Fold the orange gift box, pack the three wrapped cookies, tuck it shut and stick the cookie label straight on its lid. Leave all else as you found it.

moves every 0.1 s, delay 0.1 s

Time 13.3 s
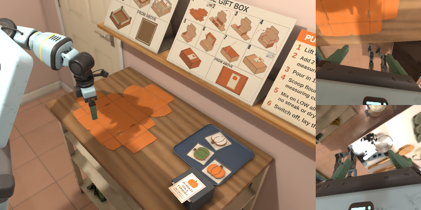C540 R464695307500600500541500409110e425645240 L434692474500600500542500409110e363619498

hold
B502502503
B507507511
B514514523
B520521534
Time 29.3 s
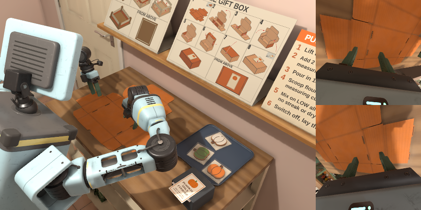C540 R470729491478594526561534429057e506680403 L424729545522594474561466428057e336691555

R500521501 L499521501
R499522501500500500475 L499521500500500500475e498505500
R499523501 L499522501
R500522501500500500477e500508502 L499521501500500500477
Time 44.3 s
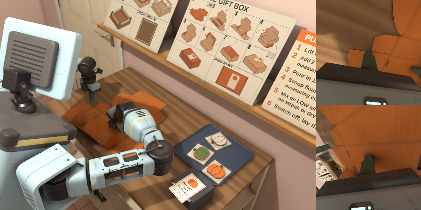C540 R445743503458580542559559445000e504694411 L419739547497600501572503431000e344688555

L503522507
L502515502
L502508501
hold
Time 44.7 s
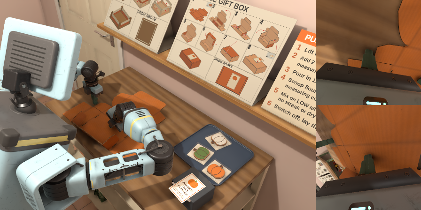C540 R445743503458580542559559445000e504694411 L419744549498600503572504431000e344691555

hold
L503504498
L505503495
L507501493500499500500
L506500492
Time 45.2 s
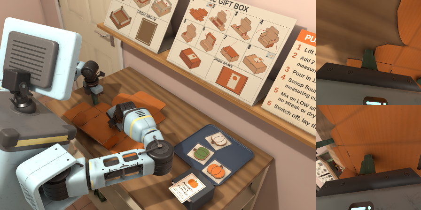C540 R445743503458580542559559445000e504694411 L420744548497600503573504431000e345691554

L504500496
L502500499
L502500499
hold
L502499499
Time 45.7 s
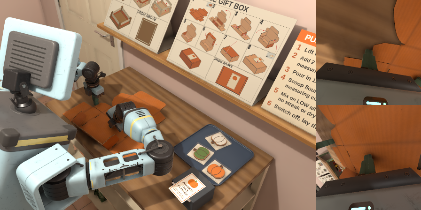C540 R445743503458580542559559445000e504694411 L421744547497600503573504432000e346691554

L503496498497500497500
L504491497494500494500
L506485495491501491500
L508481493489501489500e486498502
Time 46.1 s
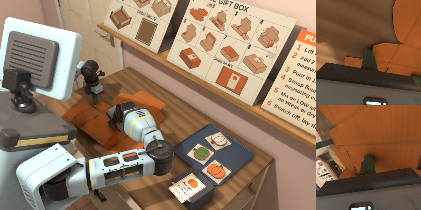C540 R445743503458581541559559445000e504694411 L421741546502600499573497432000e343690555

L512479489488501487500e487499501
L516479486488501487500e491500501
L520483482489501489500
L523488479491500492500
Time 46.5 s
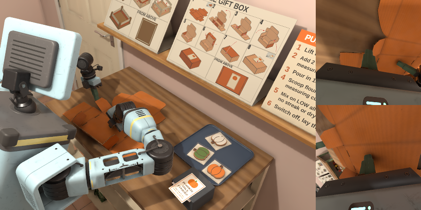C540 R445743503458580542559559445000e504695411 L426731542520596483570474434000e339690555

L525494476493500495500
L525502477496501497500
L524510478
L523514480
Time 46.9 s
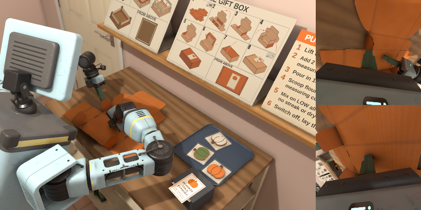C540 R445743503458580542559560445000e504695411 L436729533527593476568464436000e347691554

L519518485502500503500
L514522489504500505500e521500495
L508523494505500505500
L504519499505500505500
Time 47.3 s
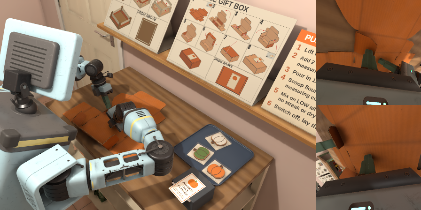C540 R445743503457580542559560445000e504695411 L443736526522595479569470435000e355692552

L501512501
hold
hold
L501501501
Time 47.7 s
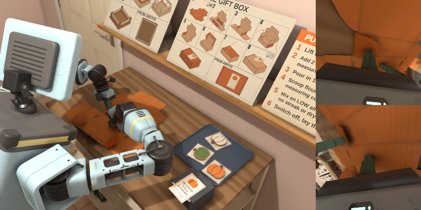C540 R445743503458580542559560445000e504695411 L443740526519597483570474434000e357693552

hold
hold
L502502502
hold
L502502502
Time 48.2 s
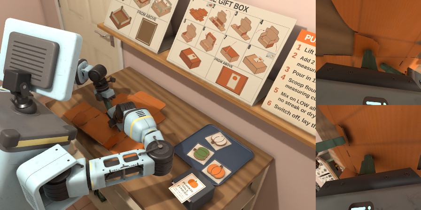C540 R445743503458580542559559445000e504695411 L443740526519597483570474434000e357693552

hold
hold
L498492504501507501500
L495481507503515501510
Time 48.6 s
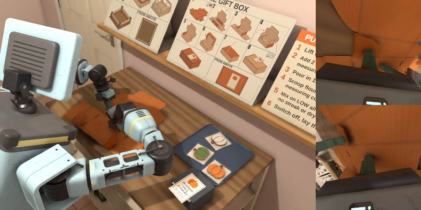C540 R445743503458580542559559445000e504695411 L443739526518597482568475431000e357692552

L492470510505523501508
L489466511505530502515
L491471511504538502500e507481497
L493482510503543502531
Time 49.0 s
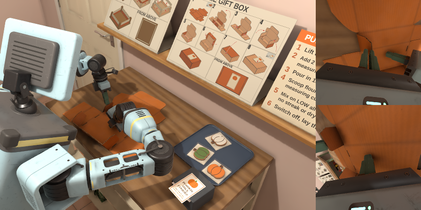C540 R445743503458580542559559445000e504694411 L438726530509598483532481407017e359685551

L495492509502545502500
L496497508501545502527
L498498508500545501500
L498500507500543501527e512495495
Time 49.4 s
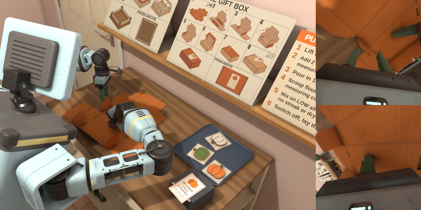C540 R445743503458580542559559445000e504694411 L436723534495599484467483407058e364684549

L497508505499536502500e509491496
L497515504498527503528e507494497
L498521502497515503500
L499520501496505503500
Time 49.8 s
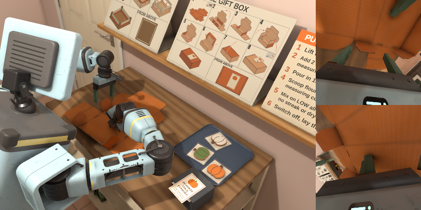C540 R445743503457580542559560445000e504694411 L435728535485598485434479428100e367683548

L500514501
hold
hold
L501501501
L500501500
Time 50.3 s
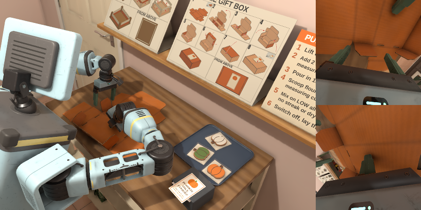C540 R445743503458580542559559445000e504694411 L435731534483597483434476429100e367685548

L497501497
L493500494
L490494491
L489488488
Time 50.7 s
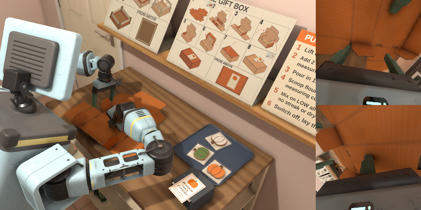C540 R445743503457580542559560445000e504694411 L432731532484597483434476429101e364685549

L487485485
L484487482e489485503
L481491480e487483503
L480495479499501502500e487488503
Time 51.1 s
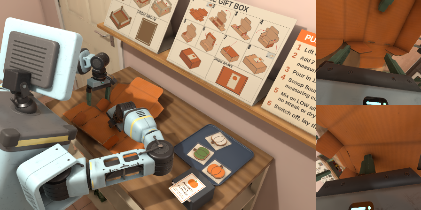C540 R445743503457580542559560445000e504694411 L427724526485598484434478428101e359679550

L481500481500501500500
L484505483502500498507
L488506486503500497500
L491508490504500497504
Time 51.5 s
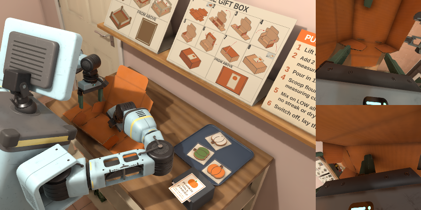C540 R445743503458580542559559445000e504694411 L419723518490599489432485428108e354677552

L494509493504500497500
L497511496504500496500
L499513497504500496500
L500514498503500497500
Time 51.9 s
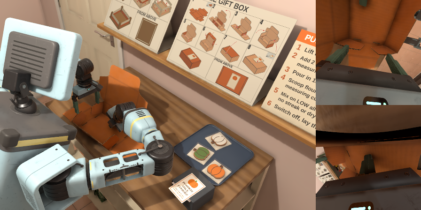C540 R445743503458580542559559445000e504694411 L418725516497600496432495427110e351677552

L500513500
hold
hold
R505512492496500498500
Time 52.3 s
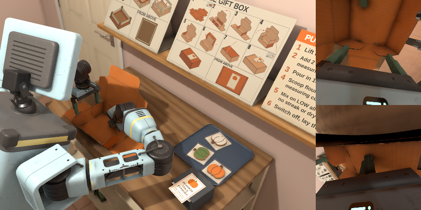C540 R445743503458580542559560445000e504694411 L418725515499600498432497427110e350677553

R511507481495500497500
R523499463493500495500 L500513500501500501500
R534492449493500495500
R544487450499499500500e509492439
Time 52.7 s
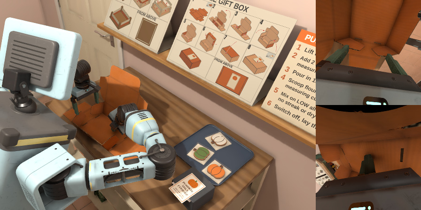C540 R453741490462584537561554442000e507692399 L418725516499600498432498427110e351677552

R550489456504499505500e504501431
R555492461508499509500e498508430
R557494466509499510500e493510441
R556496485507500508500e495508470
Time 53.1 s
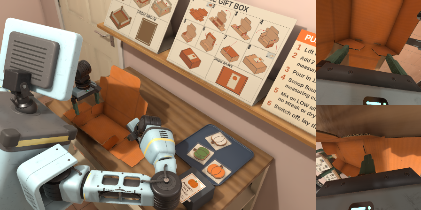C540 R476737473452575545555566449000e506694370 L418725515498600498431498427110e351677552

R552498507505500506500e500505501
R543500527
R530499539
R502500536500500500500
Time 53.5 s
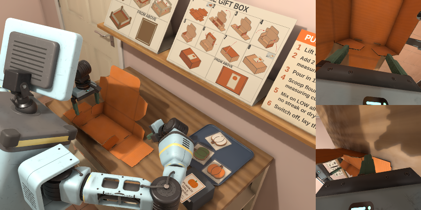C540 R494736481448570549551571452000e507696378 L418725515498600498432498427110e351677552

R478501525
R468501505
R468501488e500494486
R468501482e499495479
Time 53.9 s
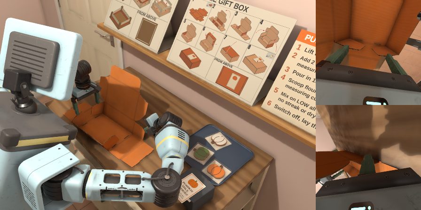C540 R483736484448570549552571452000e507696380 L418725515499600498432498427110e351677552

R467500485500501498500e499495483
R465501494500503495500
R464501504500505493500
R468500516499505491500
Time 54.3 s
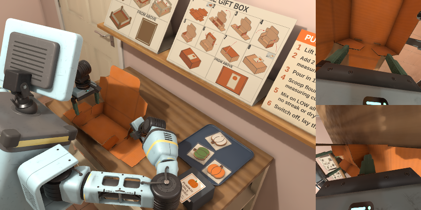C540 R468736481455573551554568450000e507693377 L418725515498600498432497427110e351677552

R474500524498505490500
R483500527498504491500
R492501524498503492500
R498500515
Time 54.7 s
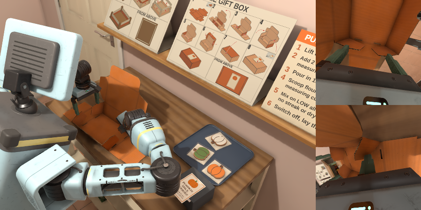C540 R460736491469580552560558445000e508689391 L418725515498600498432498427110e351677552

R500500505500501499500
hold
hold
R496493496494499497500
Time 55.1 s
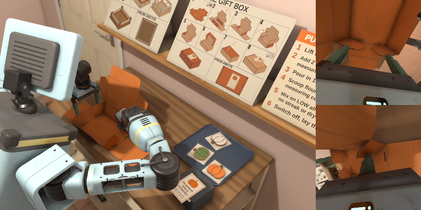C540 R460736492470580552560558445000e508689392 L418725515499600498432498427110e351677552

R491484488487497493500
R493475476480496489500e495464519
R502472465476496487500e493458513
R520478455477497487500
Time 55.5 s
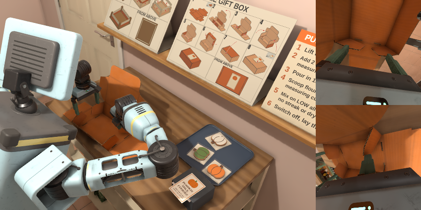C540 R459726482482594528569533436000e506676399 L418725515499600498432498427110e351677552

R535489449480498489500
R544503449485499491500
R546517452489500493500e503506460
R547528455492500494500e502512456
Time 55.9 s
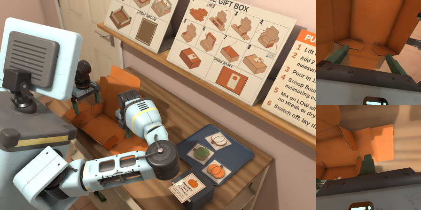C540 R478728459496600505573506432000e506674386 L418725515499600498432498427110e351677552

R543533460495500495500e500516459
R530536472496500497500
R517536485
R507528495
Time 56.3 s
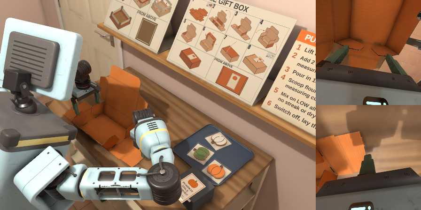C540 R489741449499600501573501432000e507681373 L418725515498600498432498427110e351677552

R503518499
R501508501
hold
hold
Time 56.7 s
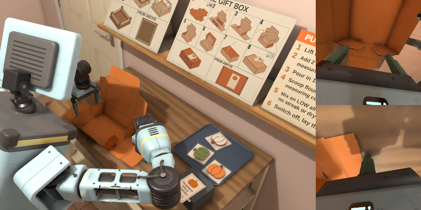C540 R489744448500600501573500432000e507682373 L418725515498600498432497427110e351677552

R499506503
R498504506
R497502508
R496501510 L500513501
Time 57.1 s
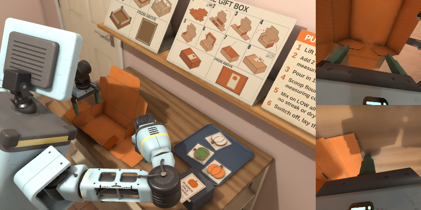C540 R489744449500600500573500432000e507682374 L418725515498600498432497427110e351677552

hold
hold
R500500503
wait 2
R499496504503500502500
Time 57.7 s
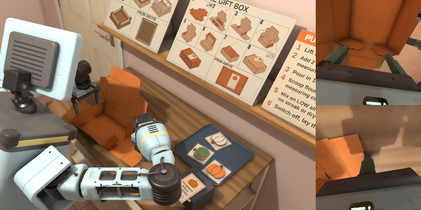C540 R488744450500600500573500432000e507682376 L418725515498600498432498427110e351677552

R498490504505500505500
R496484506508500509500
R493481508511500512500
R489481511513500513500
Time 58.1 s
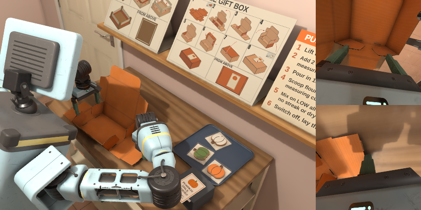C540 R488739451491599508572512432000e506682370 L418725515499600498432498427110e351677552

R485483514512500513500
R481488518509500510500
R478492521506500506500e502497510
R482487518e502491513 Le500504502
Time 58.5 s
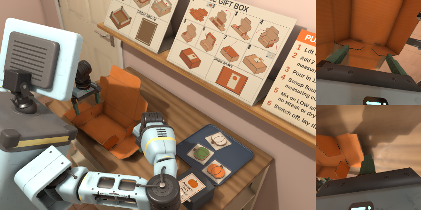C540 R482733457477595522569532435000e506683369 L418725515499600498432498427110e351677552

R486479513
R486476513
R484478516
R482482518
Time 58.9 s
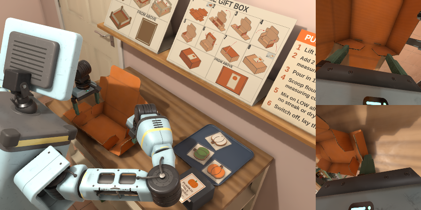C540 R475724463476594523569534436000e507678376 L418725515499600498432498427110e351677552

R481485520501501499510
R480489522500501496507 L499514500500500500500
R481492523500501493515e497483531 L499515501501500500489
R485496522500502492500e495481529 L499516501502500499500
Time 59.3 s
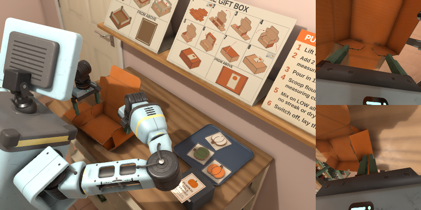C540 R467718471480595524569531435004e506672388 L418725515499600498432498427107e351677552

R490500520501502491522e495486526 L499516500503500499480
R497503514504503491500 L499517500503500499500
R503505507506503491518 L499516500503500498478
R506509505508504489500 L499517499
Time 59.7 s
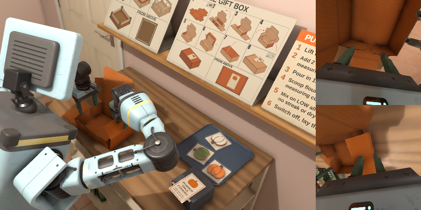C540 R464718478495596529571524434044e505668394 L419727516501600502432502427062e350678553

R505512509510504486522 L499514499501500499486
R499515514510504484500
R495518517509504482509 L500512501501500500500
R495521513507503481500
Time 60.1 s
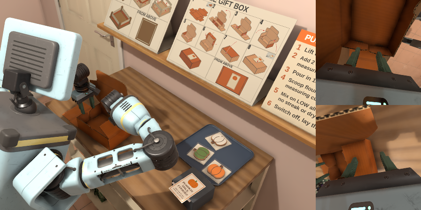C540 R464723482515590541571518433070e504667401 L418728515502600502432503427048e350678553

R497523507505502481495e490497534
R500523502502501484500
R502523499499501488479 L501512502
R504520498498501493500
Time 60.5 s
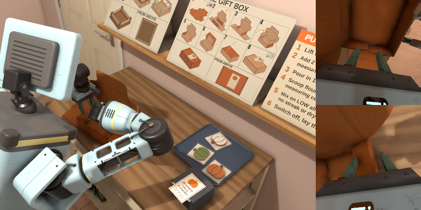C540 R463733484539580546573504432051e500668413 L418728515502600502432502427048e350678553

R506515496498500497460
R507509495498500500464
R507505495
R505502496
